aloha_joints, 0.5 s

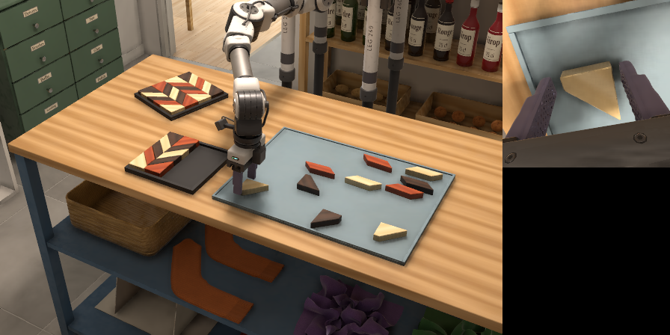R joints 11 96 -108 51 -77 83 126, 902 138 35, 0 -8 -100, -100 -4 0, 63. Torso joints 626. Base. Camera 2058 855 1009, -71 -43 -56, -50 86 -2
[0.190, 1.673, -1.889, 0.888, -1.351, 1.442, 2.195, 0.57, 0.626, 0.000, 0.000, 0.000]

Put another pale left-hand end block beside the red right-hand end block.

[0.190, 1.677, -1.888, 0.890, -1.350, 1.445, 2.195, 0.35, 0.626, 0.000, 0.000, 0.000]
